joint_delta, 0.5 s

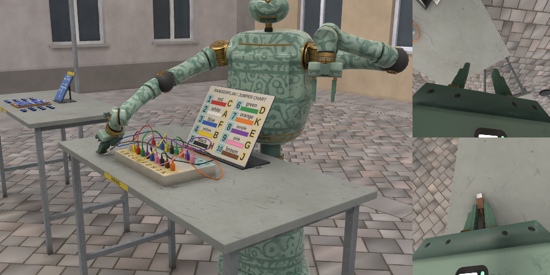R joints 70 31 -88 34 74 -91 -42, 566 -524 867, -4 -62 -78, -100 8 -1, 14. L joints 86 81 -62 126 138 -128 110, 372 378 1145, 16 5 -99, -35 94 -1, 50. Torso joints 381. Base. Camera 1866 925 1395, -80 -55 -24, -57 82 -1

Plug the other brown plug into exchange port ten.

R564619530816597291809486 L498500500500497503498500 T501 B500500500
